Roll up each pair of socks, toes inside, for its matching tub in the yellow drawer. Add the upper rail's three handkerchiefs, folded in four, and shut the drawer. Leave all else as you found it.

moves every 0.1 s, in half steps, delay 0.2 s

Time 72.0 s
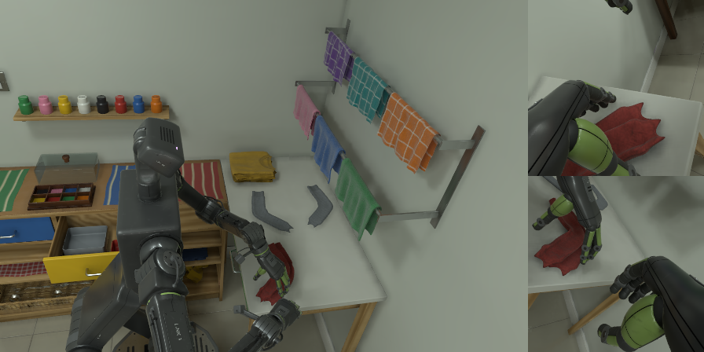C537 R537774428514596523550473582044t515518625i521576625m504576626r487577621l472579609e477709340 L530789472500600500415500552096t515512623i521396625m504394625r487393622l473399604e467767542

hold
L505504497t500499500i500499500m500501500r501501500
L512512493i500501500m501500500r501502500l499498499
L512516493t500499500i500501500m500501500
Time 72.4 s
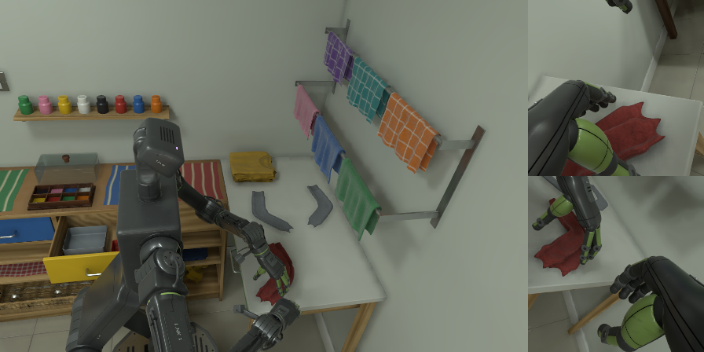C537 R537773428514596523550473582044t515518625i521576625m504576626r487577621l472579609e477709340 L530789472500600500415500552096t515512623i521396625m504394625r487393622l473399604e466767542

L507520496t500498501m500502500r500502500l499499499
L502522499
L500522500
L498512501
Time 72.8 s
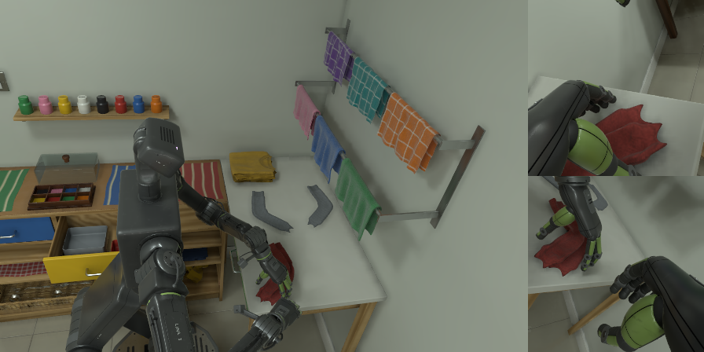C537 R537773428514596523550473582044t515518625i521576625m504576626r487577621l472579609e477709340 L533793471500600500415500552096t515510624i521397625m504396625r488396622l473399604e467768541

hold
L498498501
hold
Lt500494500i500507501m500506500r500505500l500506503
Lt500487501i500515501m500512500r500511500l500512504
Lt500488500m500512500r500511500l500512503
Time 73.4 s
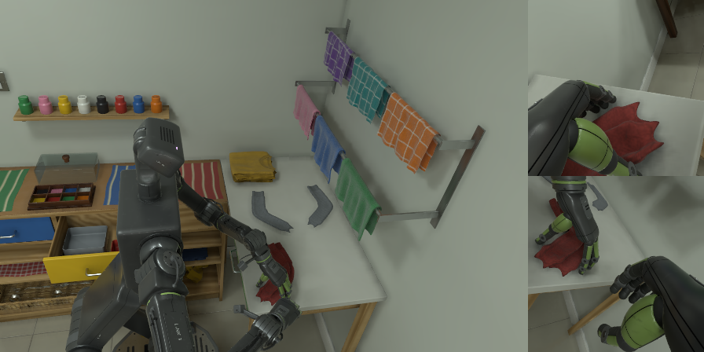C537 R537773428514596523550473582044t515518625i521576625m504576626r487577621l472579609e477709340 L533796471500600500415500552096t515509624i521396625m504396625r488397622l473401605e466768540

Lt500490500i500511500m500512500r500511500l500508501
Lt500490500i500509500m500512500r500511500l499504500
Lt500497500i500502500m500501500r500507500l499500500
Lt500490500i500505500m500502500r500506500l500501500
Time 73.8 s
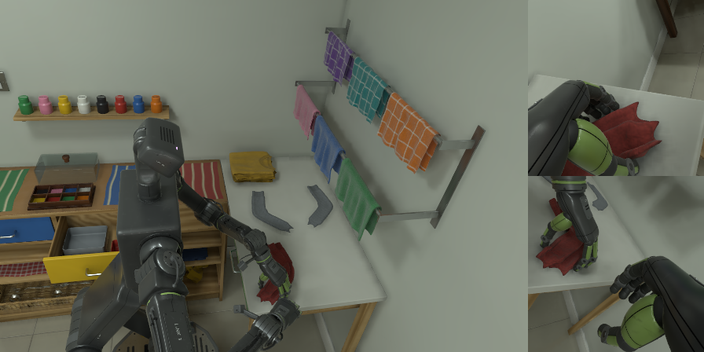C537 R537773428514596523550473582044t515518625i521576625m504576626r487577621l472579609e477709340 L533796471500600500415500552069t515495625i521412626m504410625r488409622l473415609e466768540

Lt500498500i500503500m500503500
Lt500501500i500499500m500501500r500503500l500502500
Lt500493499i500504499m500504499r500505500l500505500
Lt500501500i500501500m500501500r500501500l500501500
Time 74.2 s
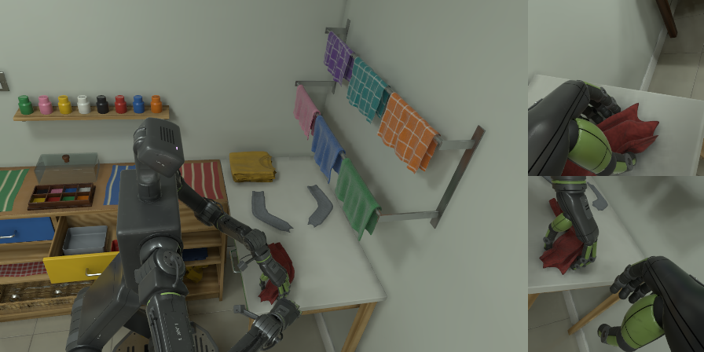C537 R537773428514596523550473582044t515518625i521576625m504576626r487577621l472579609e477709340 L533796471500600500415500552054t515487625i521419626m504416625r488418622l473416609e466768540

Lt500493499i500505500m500503500r500504500l500503500
Lt500503500i500499500m500501500r500497500l500497500
hold
hold
hold
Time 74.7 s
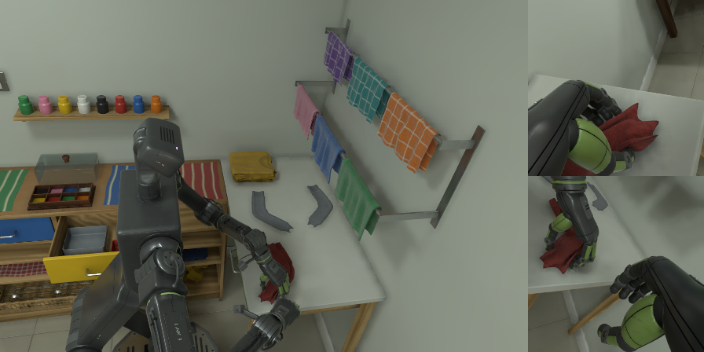C537 R537773428514596523550473582044t515518625i521576625m504576626r487577621l472579609e477709340 L533796471500600500415500552050t515485624i521421625m504419625r488421622l472418609e466768540

hold
L498496501t500502500i500497500m500497500r500498500l500498500
L498490501t500504500i500495500m500495500r500496500
L499470504t500504500
L500450508l500499500
R497498503 L501436521l500499500
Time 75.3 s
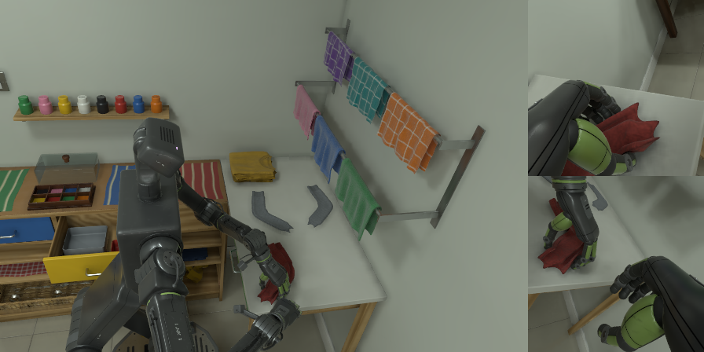C537 R537773428514596523550473582044t515518625i521576625m504576626r487577621l472579609e477709340 L533795471500600500415500552057t515489624i521417625m504417625r488417622l472415609e466768541

R497500505 L502434535499500498500i500501500m500501500l500498500
R492500515498500501500 L499446553l500499500
R488502522 L497460569497500495500t500499500m500500501r500501500l500501500
R487502528 L497470578496500493500t500494500i500503500m500501500
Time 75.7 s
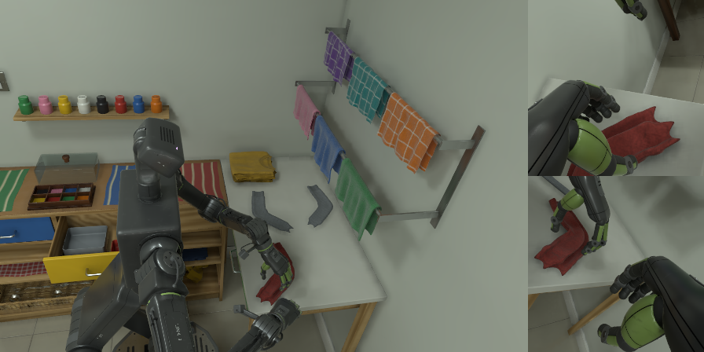C537 R537774428514596523550473582044t515518625i521576625m504576626r487577621l472579609e477709340 L533783475501600500415501552062t515491624i521415625m504415625r488415622l472413609e469765543

R484504531498502500500 L495478579496500493500t500497500m500503500r500503500l500502500
R484504533498502501500 L495482579496500493500t500494500i500504500
R486504533498500501500 L495484579494500492500t500499500i500502500m500503500r500503500l500502500
R487504536496500501500 L494486581494500492500t500494500i500503500m500501500
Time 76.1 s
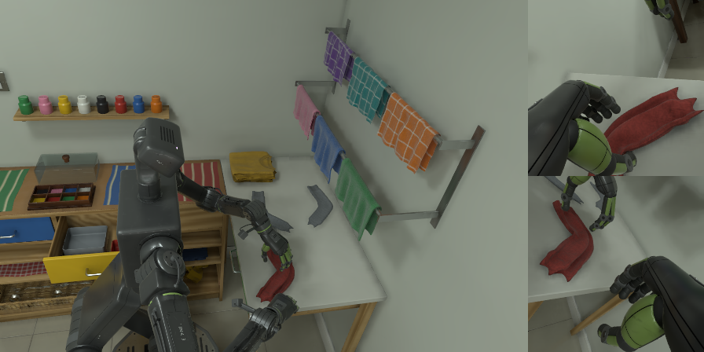C537 R535775434513597521551475582044t515518625i521576625m504576626r487577621l472579609e480712341 L533776491505600497415506552056t515488624i521418625m504416625r488416622l472415609e464763556

R485506537 L496488583496500491500t500501500i500501500r500502500l500502500
R486506538498500501500 L496490582496500491500t500496500i500503500m500501500
R489506536496500501500 L496490582494500492500t500501500i500501500m500501500r500503500l500503500
R488508538495500503500e533524525 L498490582494500492500t500495499i500503500m500502500l500502500
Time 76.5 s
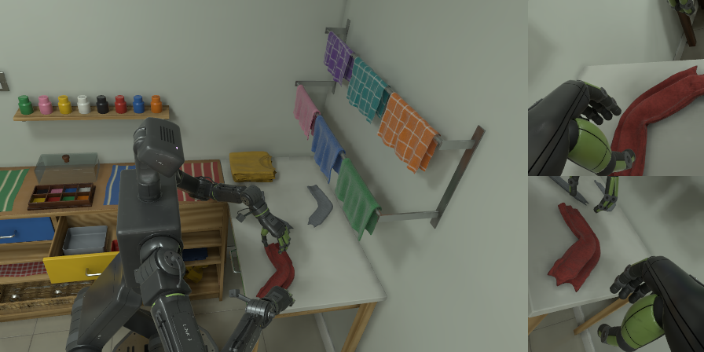C537 R532776441512597519551478583044t515518625i521576625m504576626r487577621l472579609e485717344 L533773508512599493416513552050t515484625i521421625m504419625r488419622l473417609e454760568

R490508539495500503500t500501500i500499500m500499500r500499500l500499500e534524527 L498492582496500491500t500499500m500505500r500503500l500503500
R492510539495502503500e535526531 L498492582496500491500t500495500i500503500m500502500
R494512542493502504500r500498500l500498500 L498492582494498490500t500499500m500504500r500503500l500503500
R495512544493502504500t501506499i500497499m500498499 L501492581494498490500t500496500i500502500m500501500
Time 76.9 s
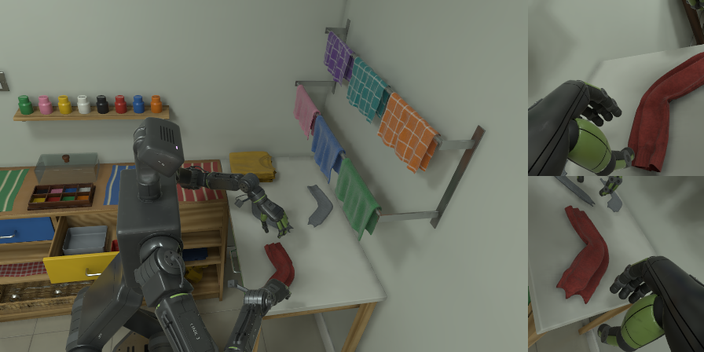C537 R530778449510598516552481584044t515518625i521576625m504576626r487577621l472579609e492722349 L533771525518598489417521552044t515482624i521423625m504421625r488422622l473420609e443755578

R495514544493502504500t500501500i500499500m500499500r500498500l500498500 L501494579494500490500t500491498i500506499m500503499r500504500l500503500
R496514542493504504500t500507499i500497500m500498500 L502496575494500490500t500498500i500501500m500501500
R497512538493502504500t500500501m500498500r500498500l500498500 L502498566496500493500t500494499i500504500m500503500l500502500
R499508529493502502500t500505500i500497500 L500496549497500495500t500501500i500500501m500500501
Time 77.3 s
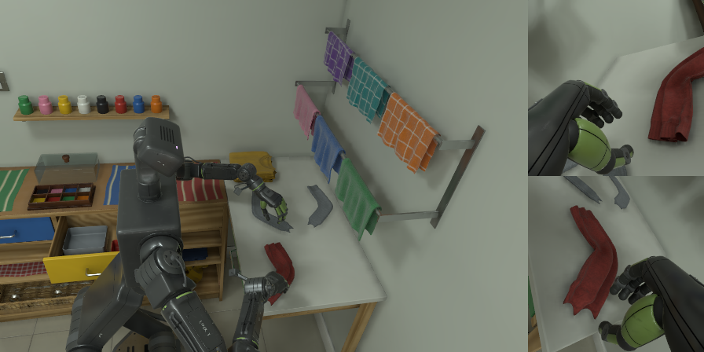C537 R529782458506599510554488583038t515521624i521574625m504574625r487575621l472577609e500729358 L533770543525596485419529550036t515477624i521427625m504424625r488425622l473423609e433750585

R499506520496502501500t500498500i500500501 L500498535497500495500t500494499i500504500m500502500l500501500
R498502510i500501500 L500498516t500505501i500499500m500502500
hold
hold
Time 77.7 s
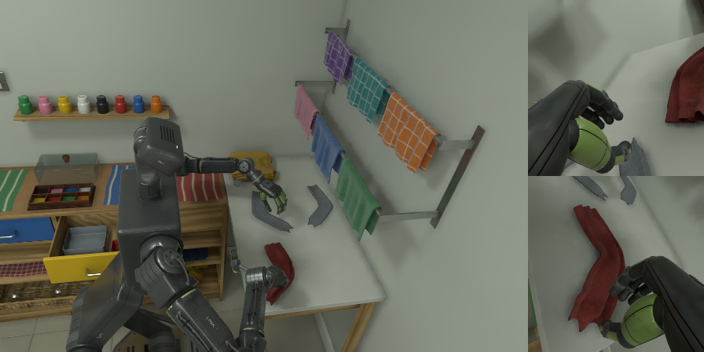C537 R529784465504600506555493583033t515524624i521571626m504573625r488573621l472575609e506734366 L534770554529594482420535550031t515473623i521429626m504426625r488427622l473425609e429747587

L499498498
hold
L498498500
R499500498 L497498497
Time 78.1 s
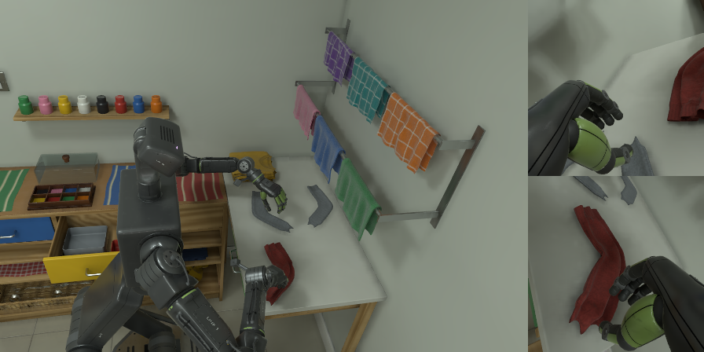C537 R529784465504600506556493583036t515522624i521573625m504573625r488573621l472575609e506734366 L534770555530594482420535550035t515478624i521428625m504428625r488427622l473425609e429747587

R499500496
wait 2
R500498498
hold
R495504497497500503500t500502500i500499500r500497500l501497500
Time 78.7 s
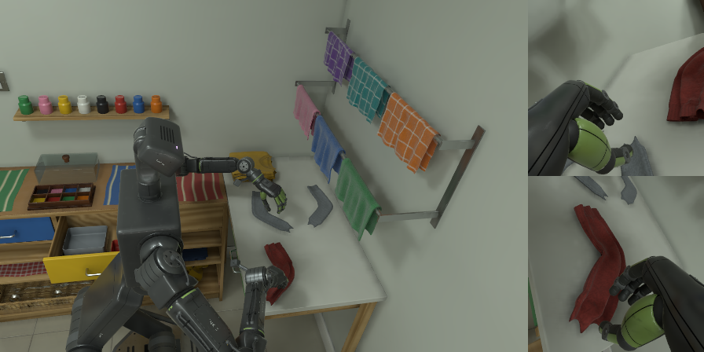C537 R529785465504600506556493583036t515522624i521573625m504573625r488573621l472575609e505734366 L534770555530594482420535549035t515478624i521428625m504428625r488427622l473425609e429747587

R485516494495502505500t501509499i500496500m500498500
R481526495492502506500t500502500i500499500m500499500r500497500l500497500
R484530496493500504500t500508498i500496499m500497499
R490530498495500503500t499500500i500499500m500499500
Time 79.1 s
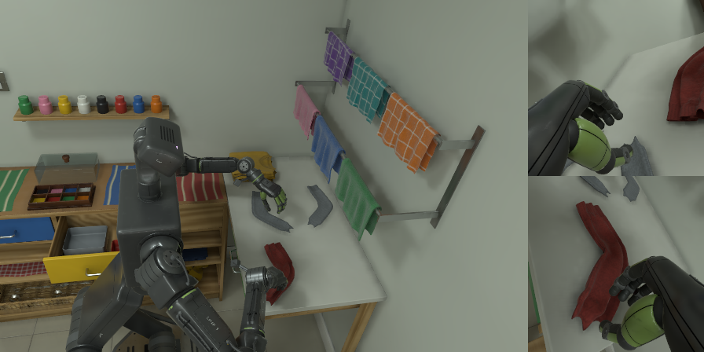C537 R528786464502600503556496583033t515524624i521571625m504572625r488570621l473572609e506734366 L534770555530594482420535550035t515478624i521428625m504428625r488427622l473425609e429747587

R495534497t500508498i500495499m500498499
R499526498t500496502i500500501m500498501
R499510498t501503500i500498500m500499500r500496500l500496500
R498500500t500495502i500502501m500499501r500500501l501500500
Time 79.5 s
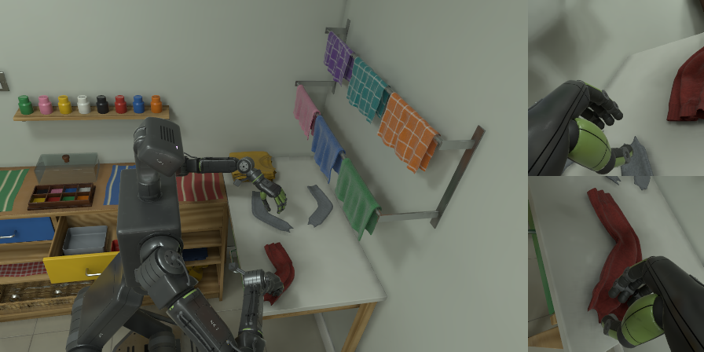C537 R525794464499600499557501582025t515529623i521568625m504570625r488569621l472571609e505737368 L534770555530594482420535550035t515478624i521428625m504428625r488427622l473425609e429747587

Rt500497500i500501500r500501500
Rl500502500
Rt500498500
hold
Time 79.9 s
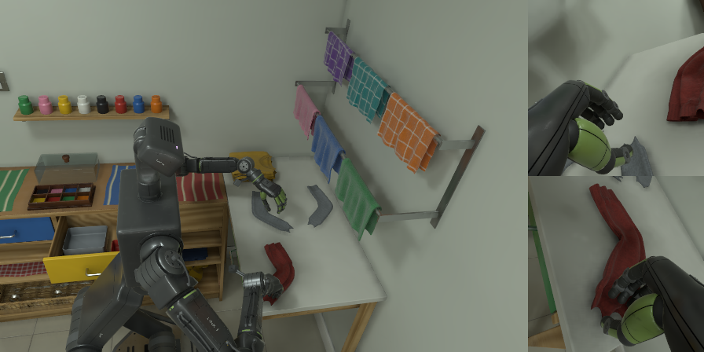C537 R525795464499600500556501583026t515527624i521568625m504569625r488568622l473570609e505738368 L534770555530594482420535550035t515478624i521428625m504428625r488427622l473425609e429747587

R499500498
hold
R499502498
hold
R498502500
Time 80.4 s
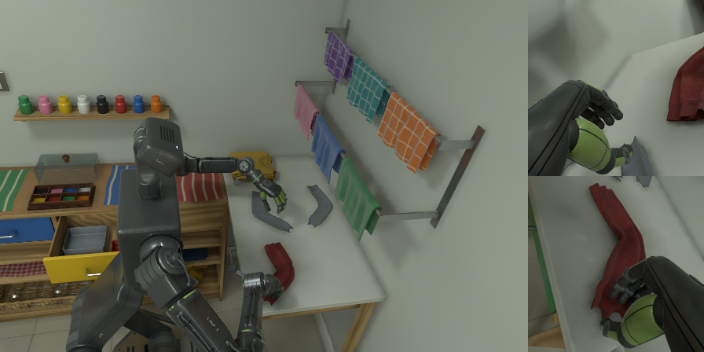C537 R525795464499600500556501583028t515525624i521568625m504568625r488569621l472571609e505738368 L534770555530594482420535550035t515478624i521428625m504428625r488427622l473425609e429747587

hold
R498500500
R499500498
R499502498
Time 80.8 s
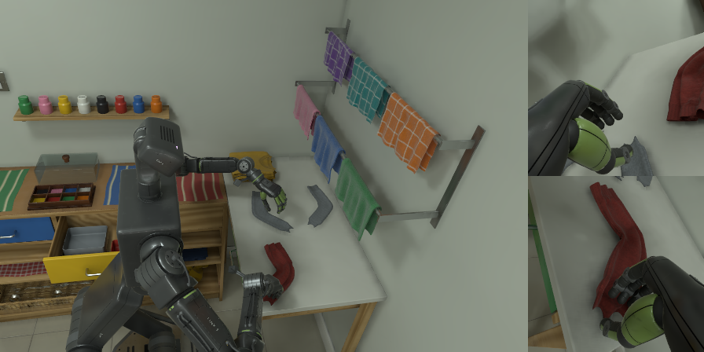C537 R525796464499600500556501583028t515525624i521568625m504568625r488569621l472571609e504739368 L534770555530594482420535550035t515478624i521428625m504428625r488427622l473425609e429747587

hold
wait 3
Rt500505500i500496500m500495500r500496500l500495500
hold
Rt500505500i500496500m500495500r500496500l500495500
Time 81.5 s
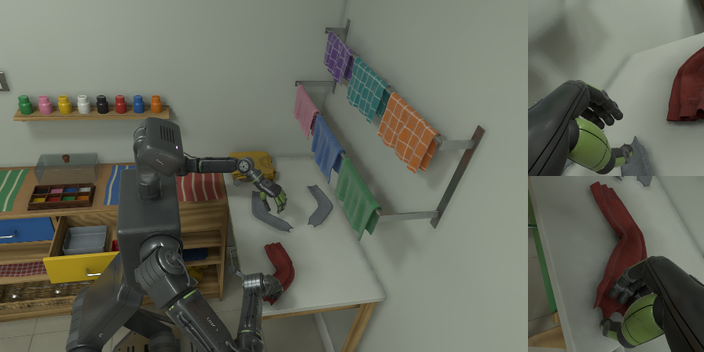C537 R525796464500600500556500583028t515525624i521568625m504568625r488569621l472571609e504739368 L534770555530594482420535550035t515478624i521428625m504428625r488427622l473425609e429747587

Rt500504500i500496500m500495500r500496500l500494500
Rt500504500i500496500m500495500r500496500l500494500
Rt500504500i500496500m500495500r500496500l501494500
Rt500504500i500495500m500495500r500495500l501494500
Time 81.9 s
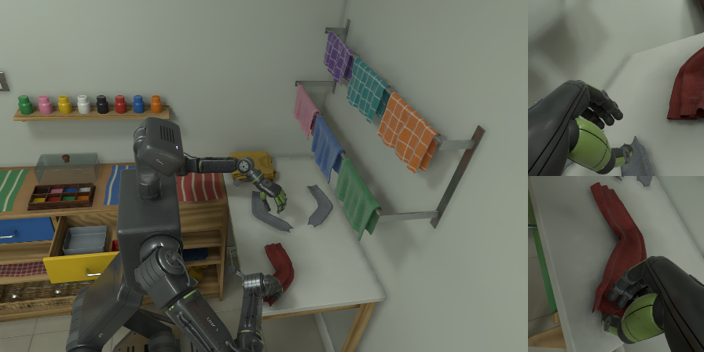C537 R525796464500600500556500583016t515532624i521563625m504561625r488563621l472563610e504739368 L534770555530594482420535549035t515478624i521428625m504428625r488427622l473425609e429747587

Rt500504500i500496500m500495500r500495500l500494500
Rt500505500i500495500m500495500r500495500l500494500
Rt500505500i500495500m500495500r500495500l500494500
Rt500505500i500495500m500495500r500495500l500494500
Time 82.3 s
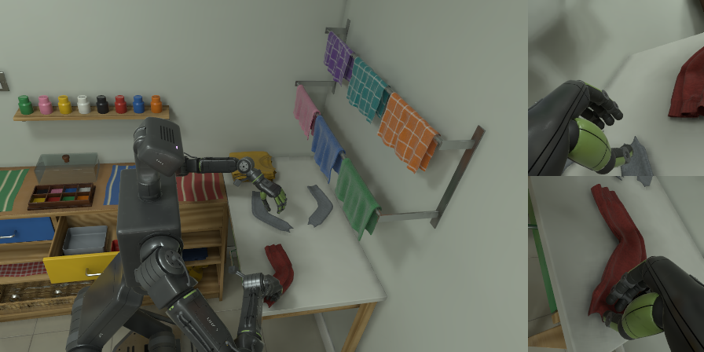C537 R525796464500600500556501583005t515536625i521557625m504555625r488557621l472555610e504739368 L534770555530594482420535550035t515478624i521428625m504428625r488427622l473425609e429747587

Rt500505500i500495500m500495500r500495500
Rt500506500i500495500m500494500r500495500
Rt500506500i500494499r500495500
Ri500497499m500499499
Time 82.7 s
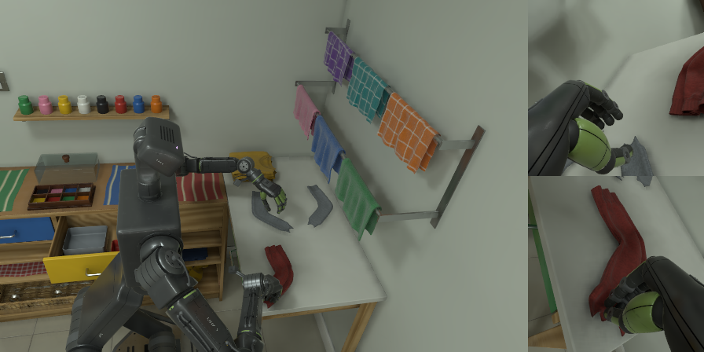C537 R525796464500600500556501583000t515540625i521552626m504550626r487551622l472549610e504739368 L534770555530594482420535550035t515478624i521428625m504428625r488427622l473425609e429747587

Rt501514496i499491497m501496498
Rt502522492i498487495m501495497
Rt502526489i498484493m501493497
hold
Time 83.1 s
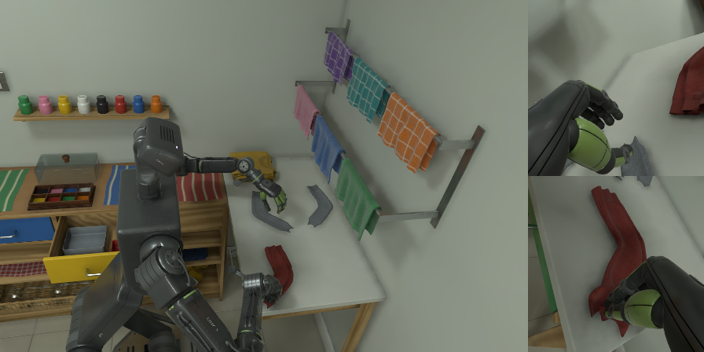C537 R525796464499600500556501583000t515543626i521551626m504547625r487547622l472549610e504739368 L534770555530594482420535550035t515478624i521428625m504428625r488427622l473425609e429747587

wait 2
R500492502498500501500
R501486502493500504500
R503480505488500507500
R504476507485502511500
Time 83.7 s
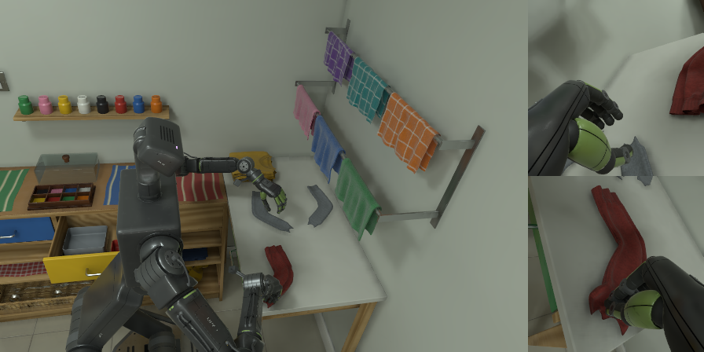C537 R525796464499600499557502582000t515546625i521552626m505545625r487547622l472549610e505738368 L534770555530594482420535550035t515478624i521428625m504428625r488427622l473425609e429747587

R504478509483502512500
R504482507481500512500
R504486507483500512500
R506488510483500512500t500498500i500498499m499505500r500504500l500503500
